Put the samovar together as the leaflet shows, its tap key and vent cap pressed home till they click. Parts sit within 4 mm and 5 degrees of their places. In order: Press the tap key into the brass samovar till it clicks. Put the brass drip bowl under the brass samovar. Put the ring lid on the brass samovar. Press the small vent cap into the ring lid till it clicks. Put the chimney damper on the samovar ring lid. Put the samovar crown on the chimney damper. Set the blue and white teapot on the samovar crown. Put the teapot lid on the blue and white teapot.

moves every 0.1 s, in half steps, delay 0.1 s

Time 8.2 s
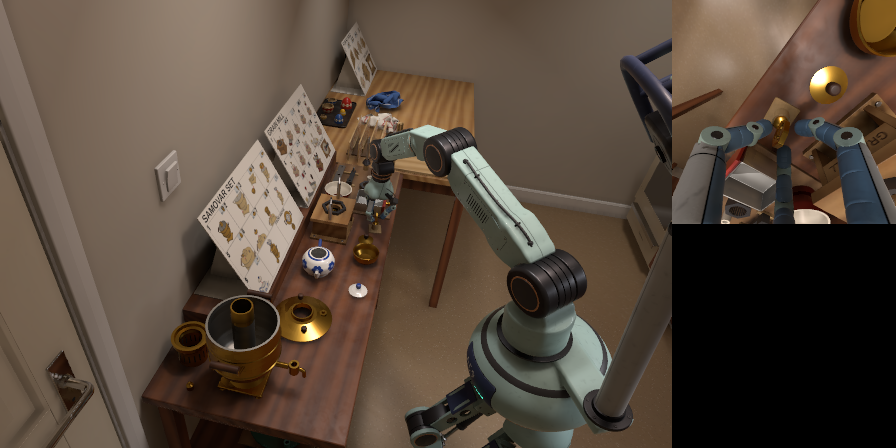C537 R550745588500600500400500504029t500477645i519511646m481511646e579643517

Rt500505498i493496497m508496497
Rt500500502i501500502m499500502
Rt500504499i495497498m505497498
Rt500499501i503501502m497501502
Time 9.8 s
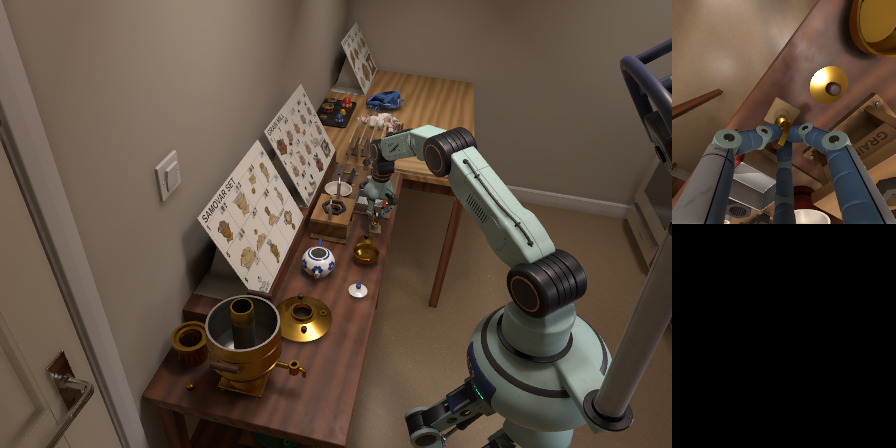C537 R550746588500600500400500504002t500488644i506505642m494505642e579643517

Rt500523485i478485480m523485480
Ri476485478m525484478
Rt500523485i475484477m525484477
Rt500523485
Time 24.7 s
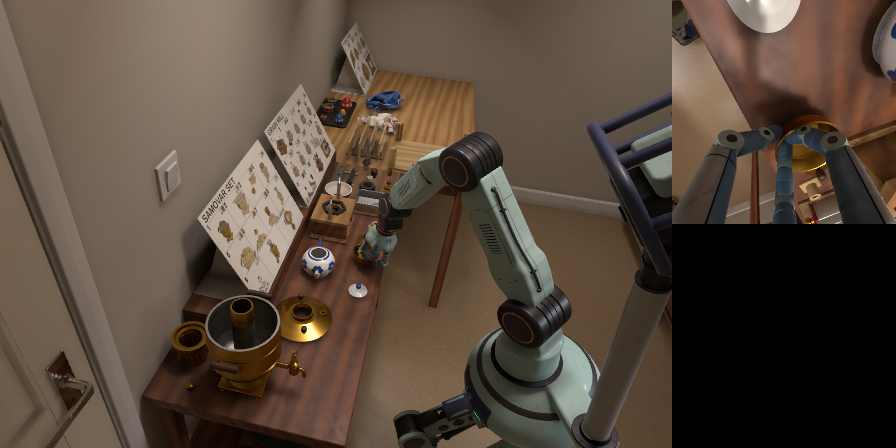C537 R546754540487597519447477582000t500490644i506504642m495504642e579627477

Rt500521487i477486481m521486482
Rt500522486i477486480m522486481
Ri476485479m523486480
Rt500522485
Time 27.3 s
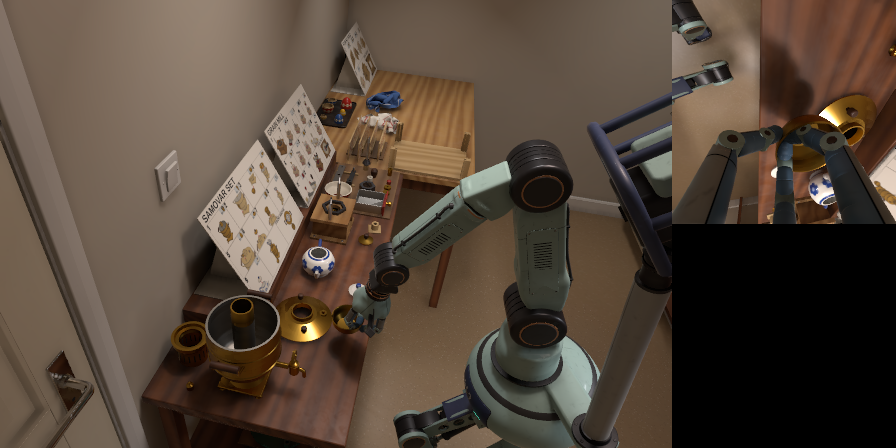C537 R531739454483597515420477555000t500490644i506504642m496504642e597612439

R477518393497486501500
R475522397497488501500
R474524398498490499500
R477528407498490499500
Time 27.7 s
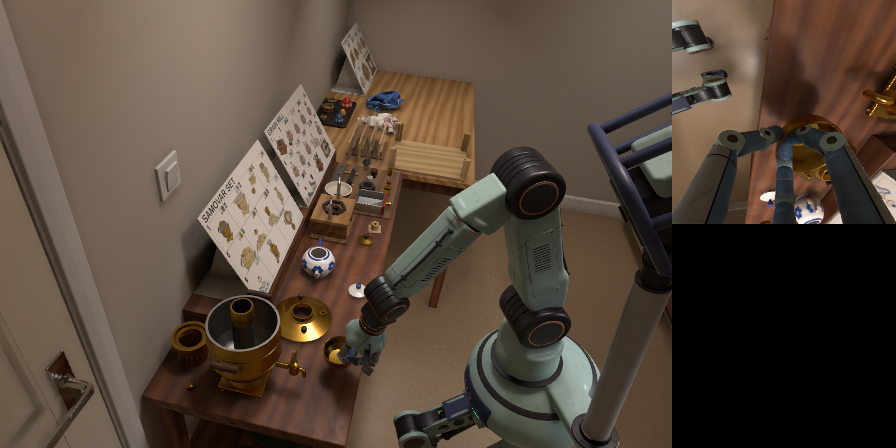C537 R525743432482597514415477548000t500490644i506504642m496504642e590614435

R479532419498492499500
R482532443
R485526465497498501500
R490514484
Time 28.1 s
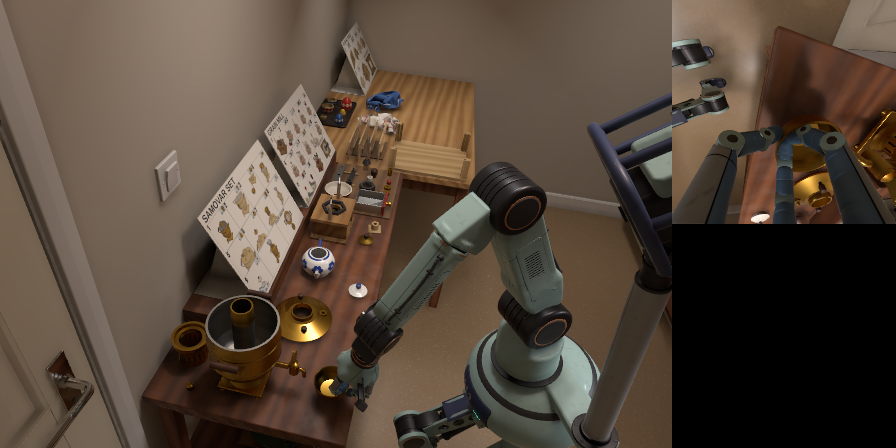C537 R521749419482597513413478545000t500490644i506504642m496504642e582619430

hold
hold
hold
hold
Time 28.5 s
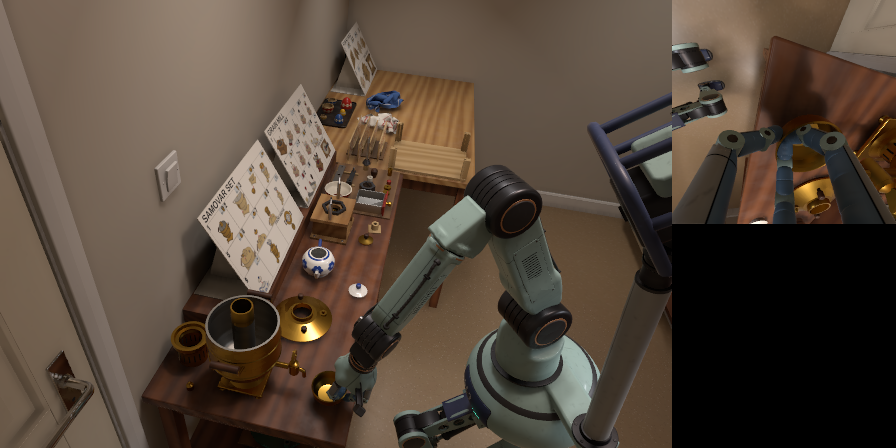C537 R521750419481597512413478545000t500490644i506504642m496504642e581619430

R487508507498500499500
R475516514497500496500
R464514517
R458508516
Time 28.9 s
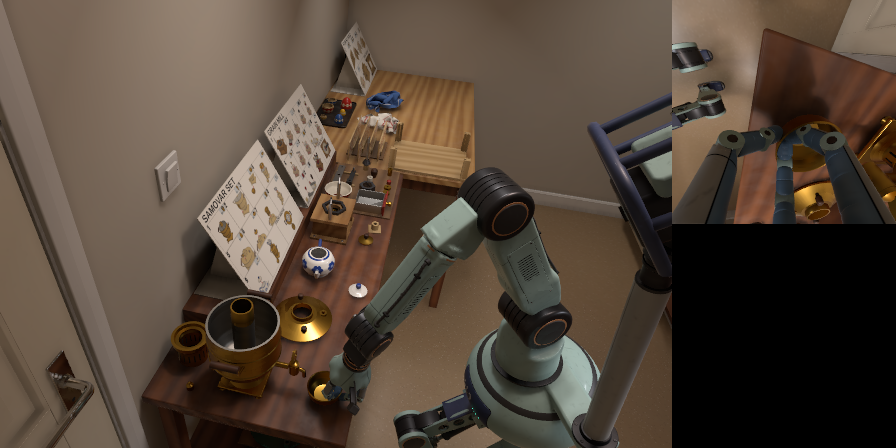C537 R515752421483598511413480545000t500490644i506504642m496504642e577622430

R458502516
R460502515
R466502514
R474504511
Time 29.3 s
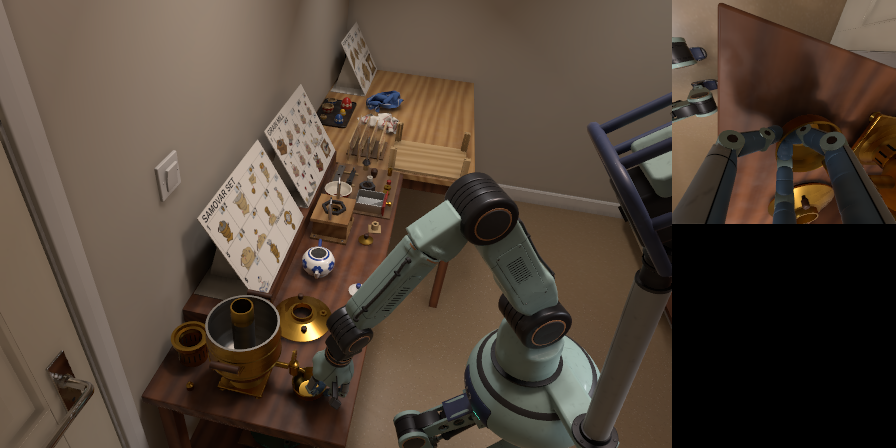C537 R507753424484598511413480545000t500490644i506504642m496504642e572625430

R483504507
R489506503
hold
hold
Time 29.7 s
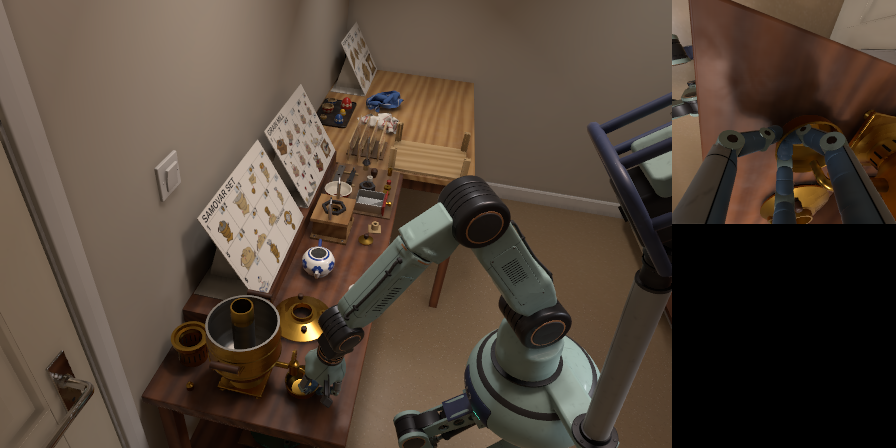C537 R505754425483598511413480545000t500490644i506504642m496504642e570626430

R500502500
hold
Rt500516491i483489487m516490488
Rt500505497i494496496m506496496
Rt500499500i501500500m499500500
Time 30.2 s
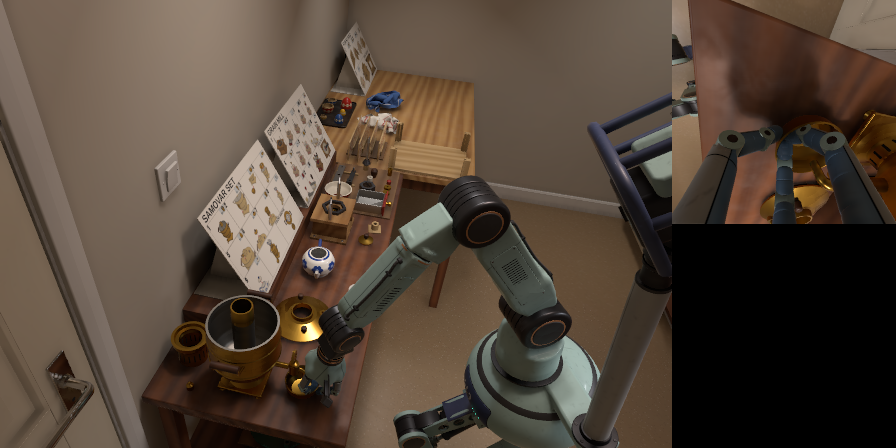C537 R505754425483598511413480545001t500489645i506504643m495504642e570626430

R497502501t500498500i502501500m498501500
R496502503t500500499i500500499m500500499
R496502503t500499500i501501500m499501500
R496502503t500495500i505503501m494503501
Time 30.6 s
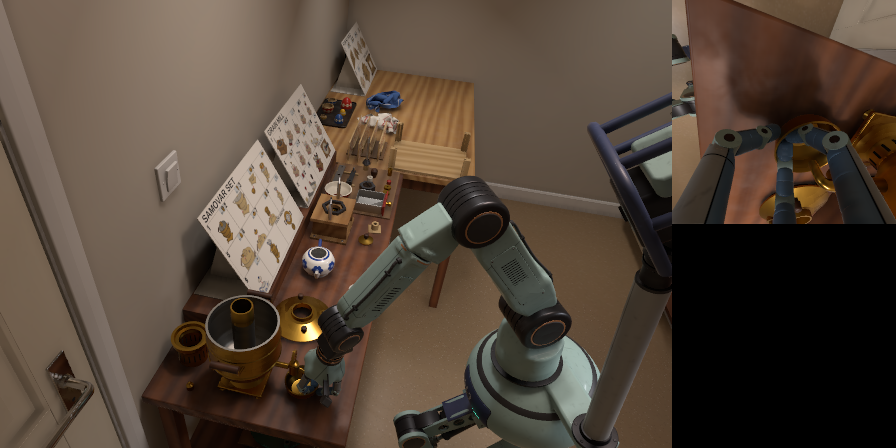C537 R505754425483598511413480545005t500486645i508506643m494505642e570626430

R496500503t500490501i511506503m487506503
R496500503t500489502i514507504m484507504
R497500501t500494501i514506503m484507504
Rt500498501i512505503m486505504
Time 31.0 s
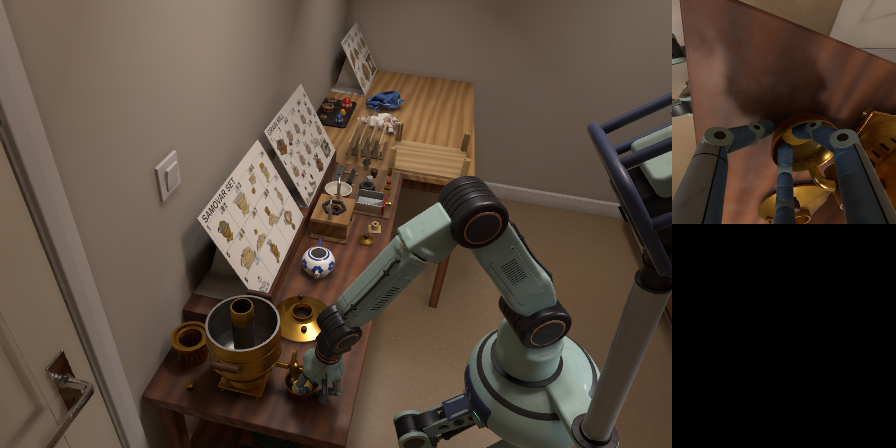C537 R504754426483598511413480545030t500476646i518513645m482513645e569626431

Ri511503502m488504503
Ri510502502
R500500500m489502502
R503484499i510500503m489501503
R504464500m490500503
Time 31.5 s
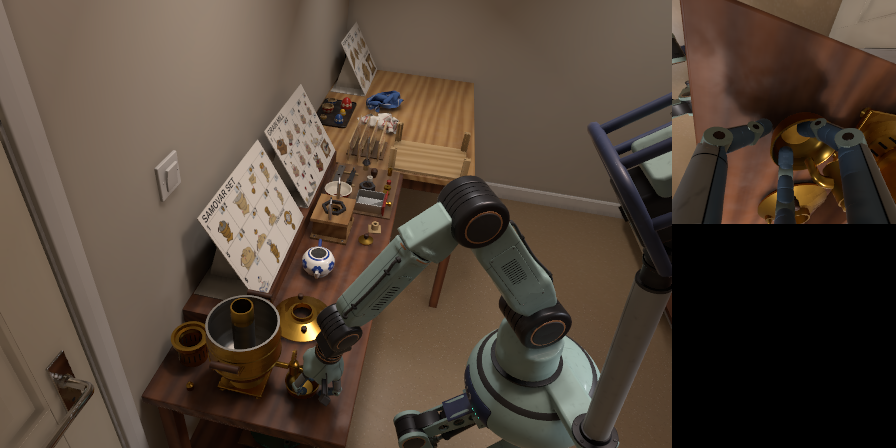C537 R504753426483598511413480545035t500476647i522515646m478515646e571625431

R508446502500496500500m494498502
R511440510500490500500i497498499m503498499
R509454530501480503500i493498498m508498498
R506470548501470503500i495500498m506499498
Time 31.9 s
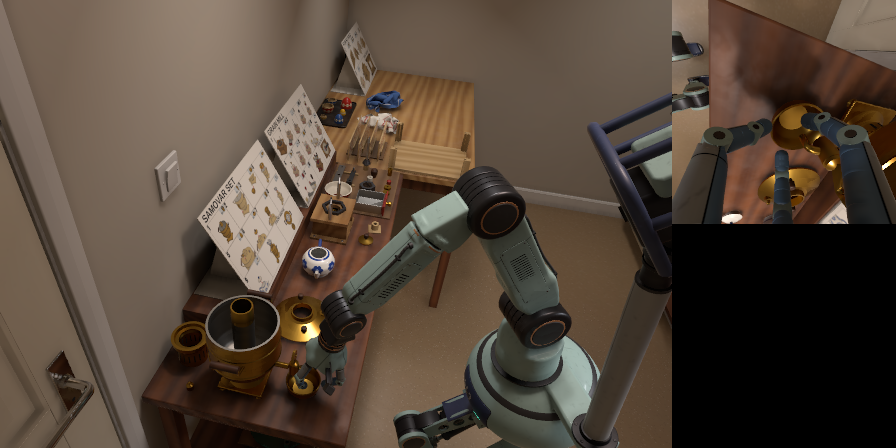C537 R506741428481598510410479537039t500476647i526513647m474513648e579620434

R502482557501466503500t500504498i492498497m508497497
R499488558501464503500t500501500i499500500m502500500
R496492554503462504500t500504499i495497499m506498498
R495494552503462504500t500506498i492495497m509495497
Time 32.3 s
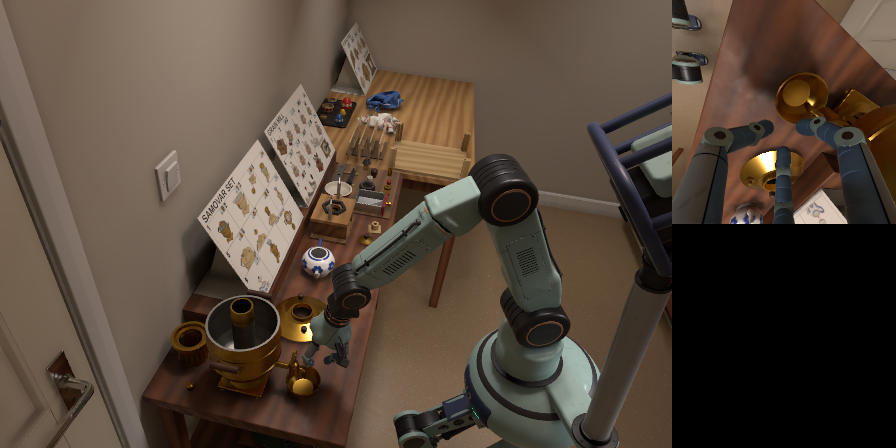C537 R506738440477597504403477512030t500478646i521512646m480512646e583617438

R496494547503464504500t500498501i500500501m500500501
R496494547503464504500
R494496546501464503500
R494498546501462503500t500499500
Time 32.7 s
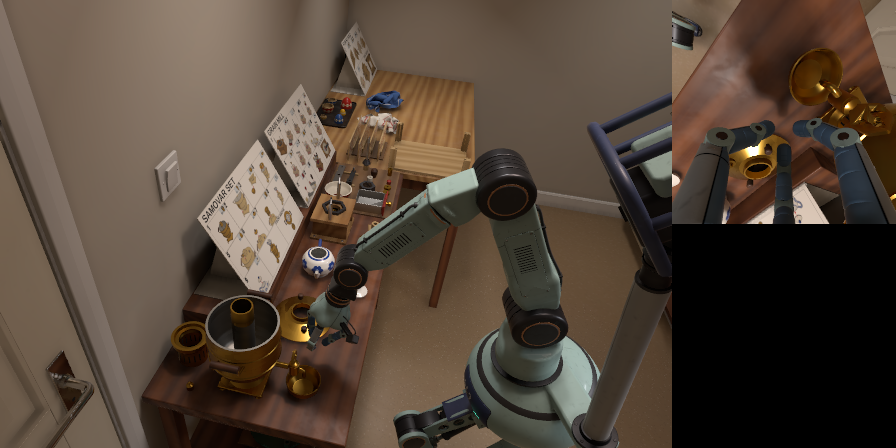C537 R505737449475597498404475489029t500477647i519511647m481511647e583617441

R495498545501462503500
R495498545501464503500
R493500544503464504500
R493500544503462504500
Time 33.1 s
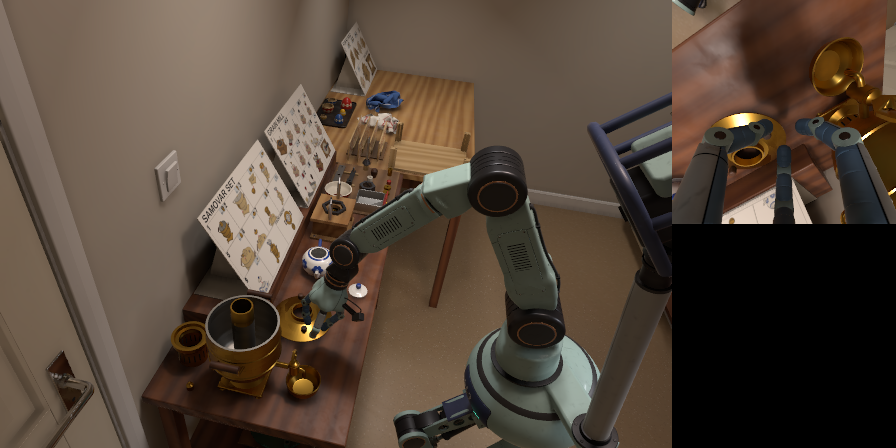C537 R503736458474596491411472463030t500477646i520512647m480512647e581618446

R494500542501462503500
R494502542501464503500i499500500
R493500544501464503500
R493502544501464503500
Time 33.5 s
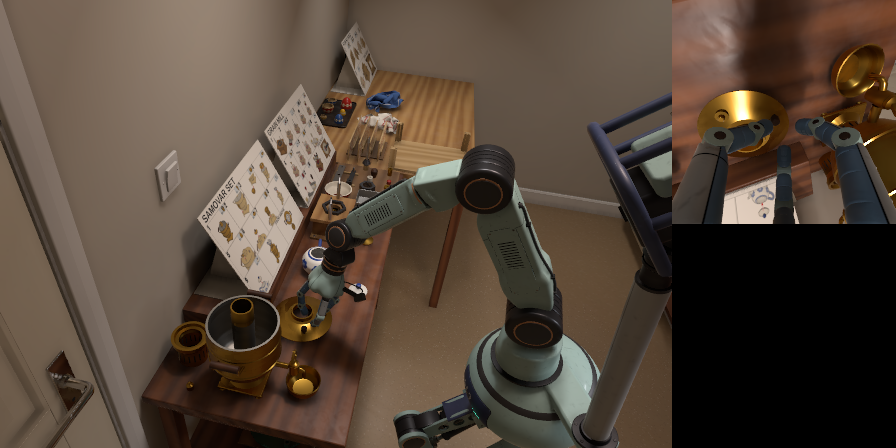C537 R502736467475595484426470440030t500477646i520512647m480512647e577621451

R493502544500464504500
R492502545500464504500
R492502545501464503500
R490504545501464503500m501500500
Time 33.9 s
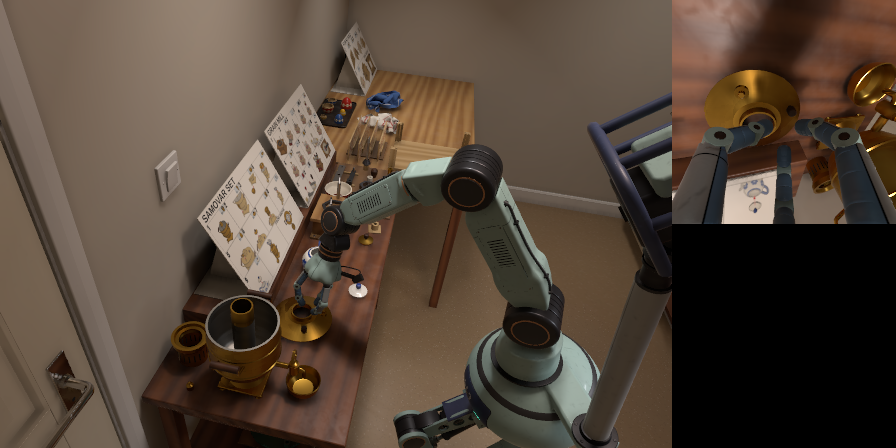C537 R500736477477595477446468422030t500477646i520512647m480512647e573625457

R489506546501462503500
R489506551503464504500
R488508553501464503500
R487510554500464504500
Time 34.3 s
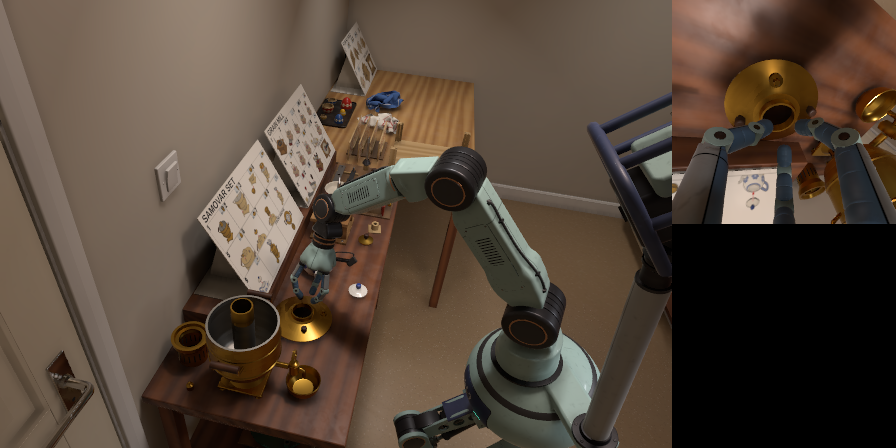C537 R498737487482594472470468410030t500477646i520512647m481512647e567631465

R486514553500468504500
R486518549501472503500i499499499m501499499
R488524536502480501500t500501500i500499500m500499500
R491526522502490501500
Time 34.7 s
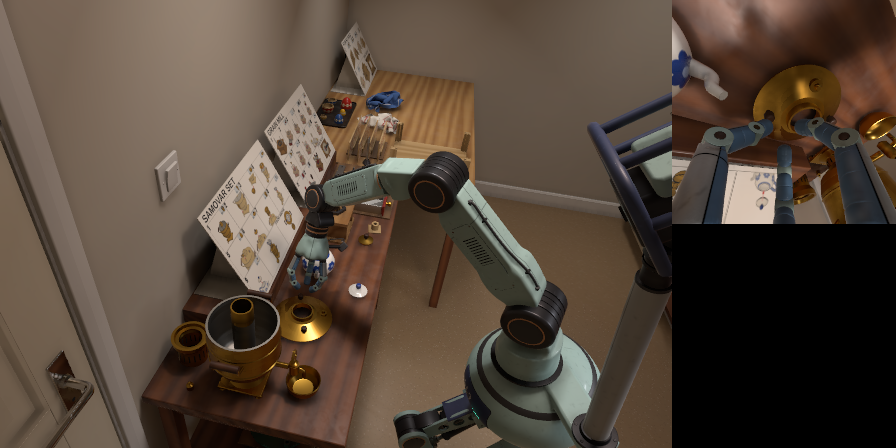C537 R495741498487594468492467406029t500477646i519511646m481511647e561639473

R494516511
hold
hold
hold
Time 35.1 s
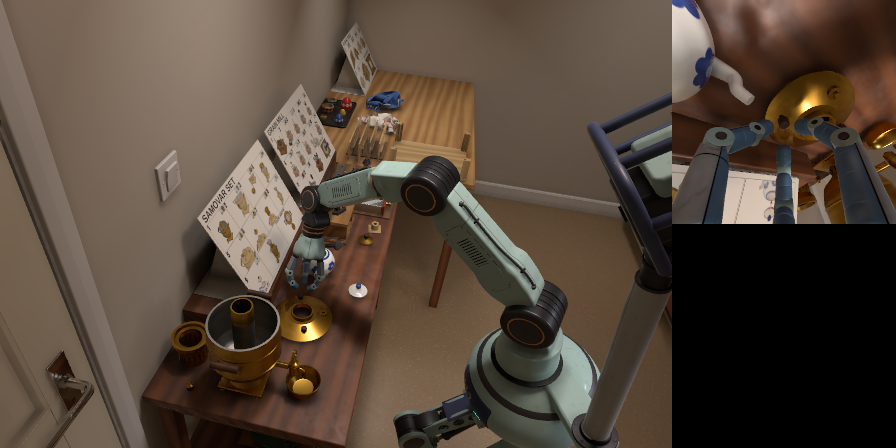C537 R494743500488594468495468406028t500478646i520511647m481511647e560641474

hold
R515492490500506500500
R528484476499514497500
R536482458500522496500
R535486442502528496500
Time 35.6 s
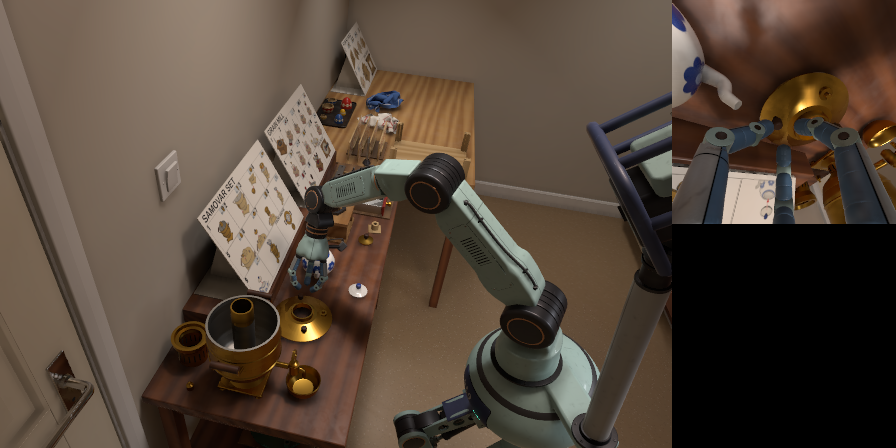C537 R499741495486594470485468407028t500478646i520511647m481511647e565635470

R532492435502534496500
R531498437501536494500
R526500437499536493500
R524500438501536494500
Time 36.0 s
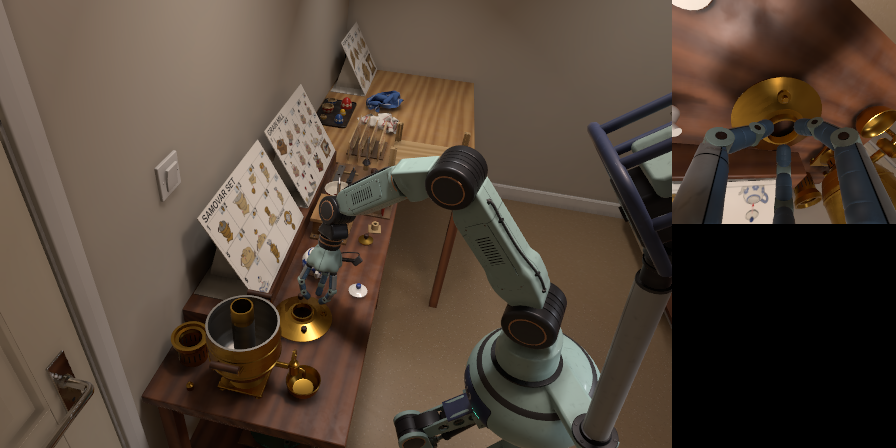C537 R505740481482595475460470413028t500478646i520511647m481511647e572626459

R523502440501534494500
R522504441501534494500
R519506442500536496500
R517506441500536496500
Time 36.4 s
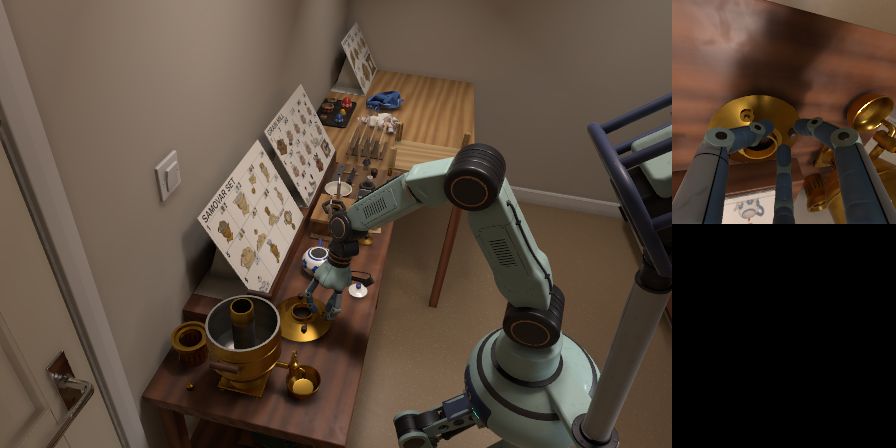C537 R510741470481596480440473425028t500478646i520511647m481511647e578621451

R518506440501534494500
R516508439501536494500
R516510439500536496500
R516510436500536496500
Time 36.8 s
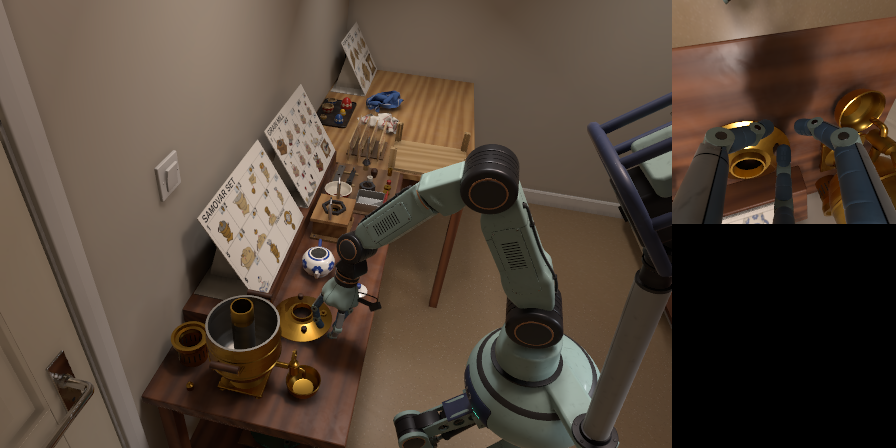C537 R514743458480597487421476443028t500478646i520511647m481511647e582618445

R514512430500536496500
R513516428501534494500
R509520426498532495500
R505524430498528495500
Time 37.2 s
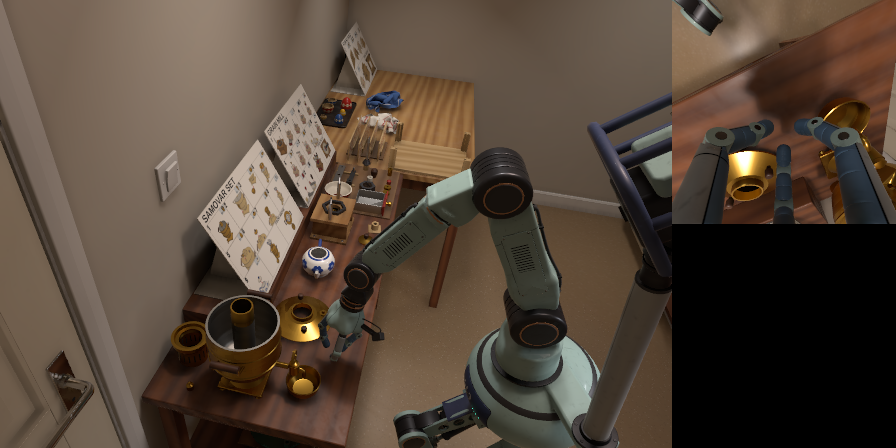C537 R517746443481598494408480465028t500478646i520511647m481511647e582618440

R497526446499520497500
R489522465
R491514482498504499500
hold
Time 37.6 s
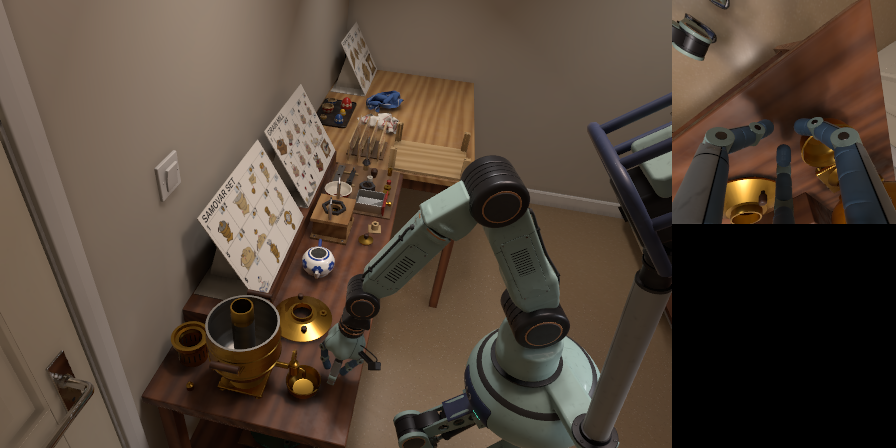C537 R516751433483598496404482477028t500478646i520511647m481511647e578620437

hold
hold
hold
R494506499
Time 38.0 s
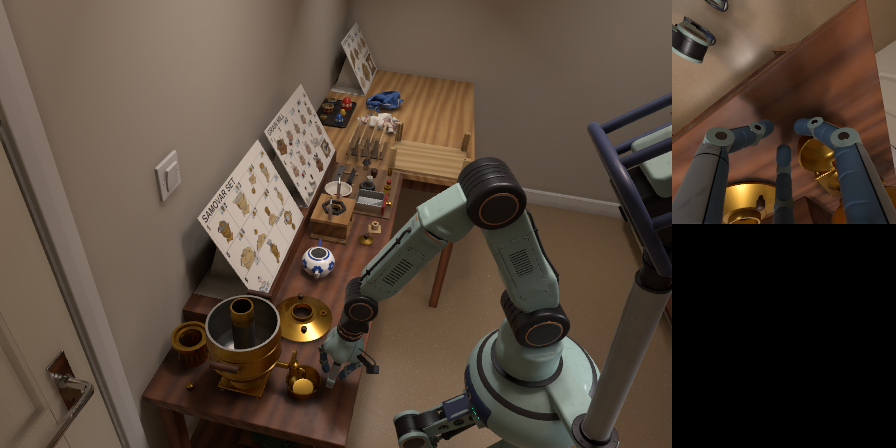C537 R516751433483598495404482477028t500478646i520511647m481511647e578620437

R488514498
R486512497
R488508498
R492502498
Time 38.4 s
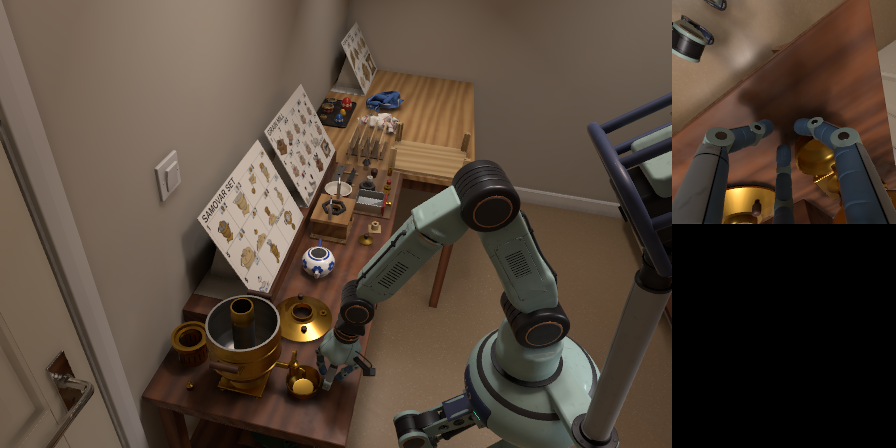C537 R513754432483598495404482477028t500478646i520511647m481511647e575622437

R492500498
R492500498
R494502499
hold
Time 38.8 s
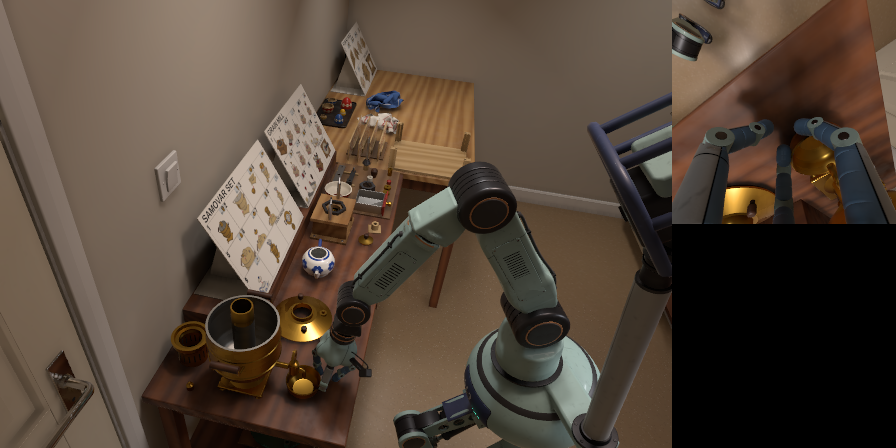C537 R511754432483598495404482477028t500478646i520511647m481511647e574623437

R498500499
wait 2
R498500499
R496500498
hold
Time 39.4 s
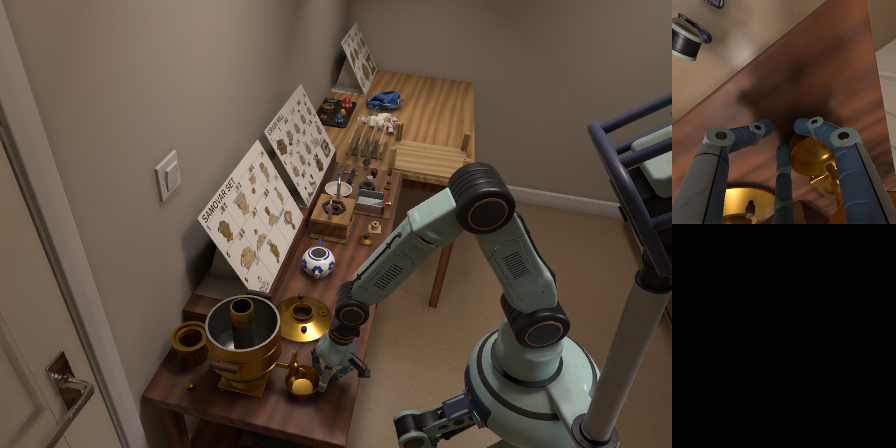C537 R511754432483598495404482477028t500478646i520511647m481511647e574623436

R497500501
hold
R498500499
hold
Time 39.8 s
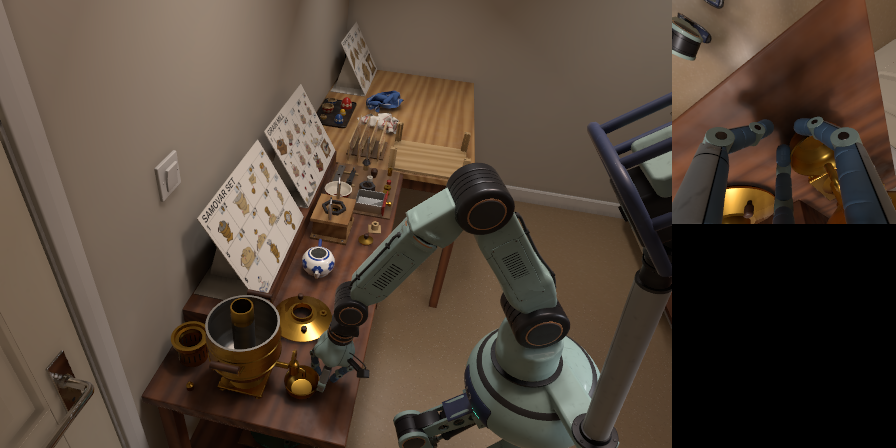C537 R511754432483598495404482477028t500478646i520510647m481511647e573623436

hold
R514482503
R526464511500498500500
R522454532501488503500
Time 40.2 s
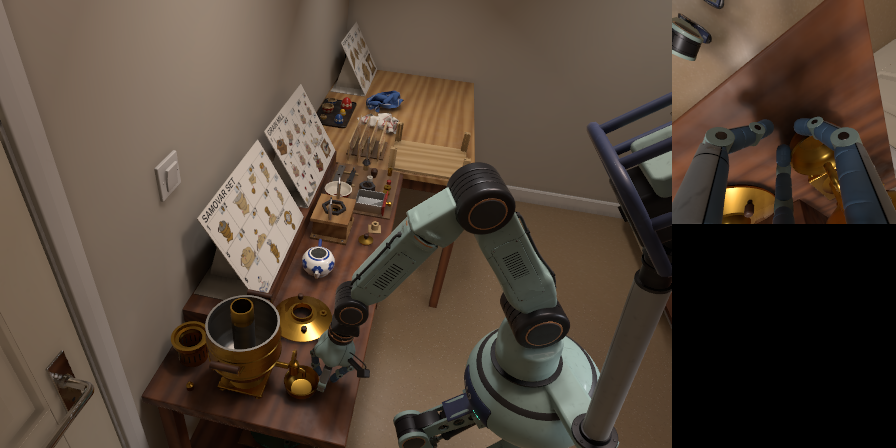C537 R512751432483598495404482477028t500478646i520511647m481511647e578620437

R508452554500476504500
R493462569500468504500
R486474574500464504500
R482482572500462504500
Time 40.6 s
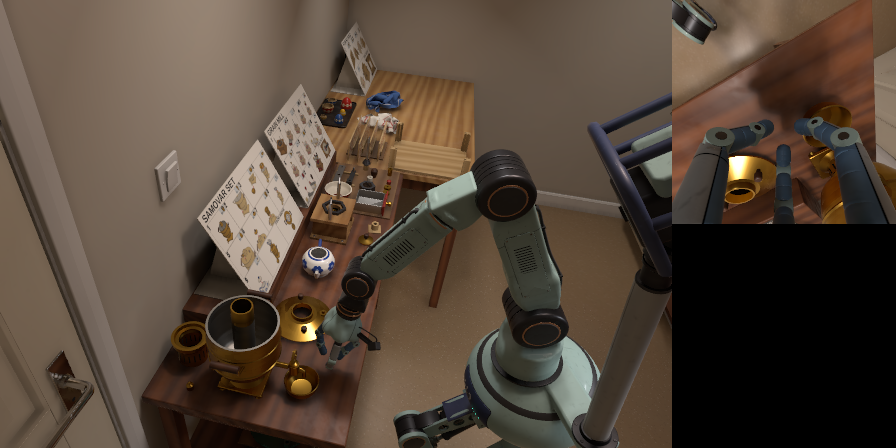C537 R513742444481598491411479460028t500478646i520511647m481511647e583617442

R482486572500462504500
R483490568500462504500
R482492565500462504500
R483494563501462507500
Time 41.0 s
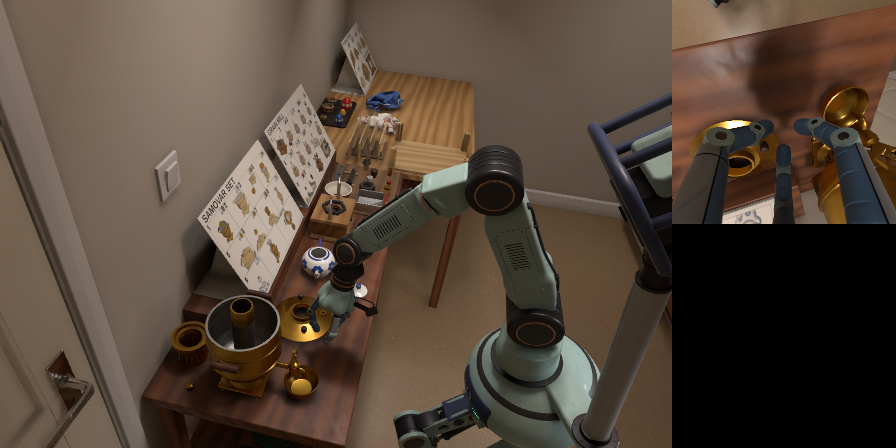C537 R509739458480597484427475437028t500478646i520511647m481511647e580619447

R483496563501462507500
R481496562500462504500
R480496564500462504500
R479500566499462506500
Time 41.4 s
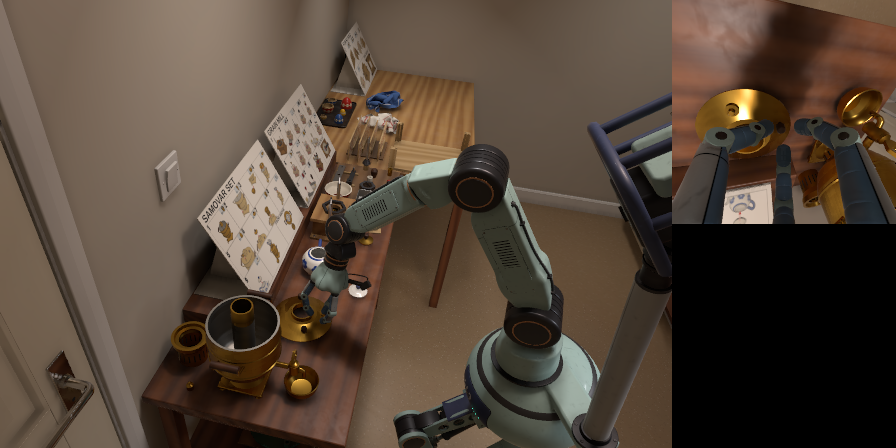C537 R504738474482596477452471417028t500478646i520511647m481511647e574623455

R479502566499464506500
R477502569499464506500
R475504573499462506500
R473512574499464506500
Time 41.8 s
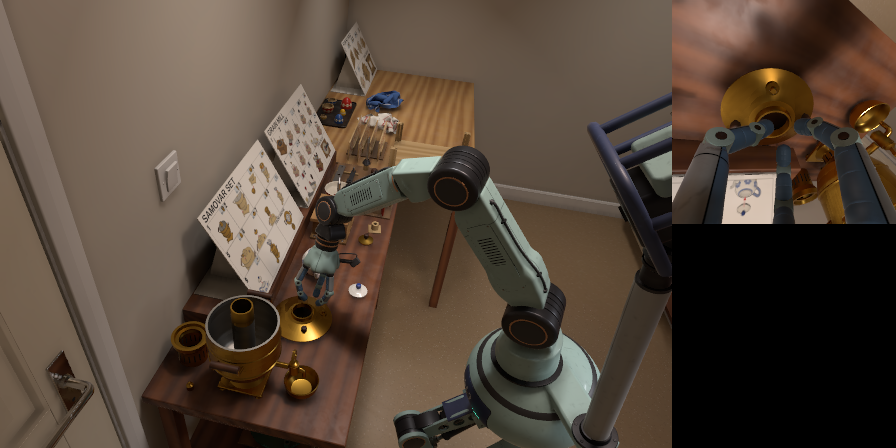C537 R499738489485594471479468408028t500478646i520511647m481511647e567631465

R473518569500470504500
R477524549501480503500
R482526529501490503500
R491518513
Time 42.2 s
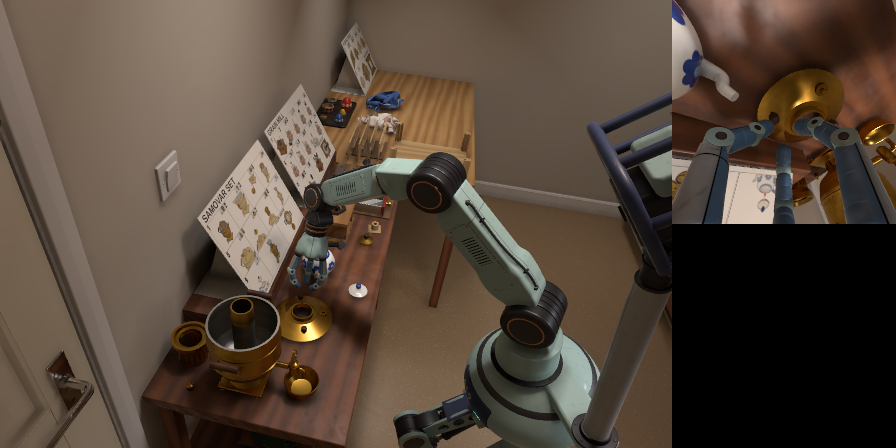C537 R495742499488594468495467406028t500478646i520511647m481511647e561640474

R497506505
hold
hold
hold
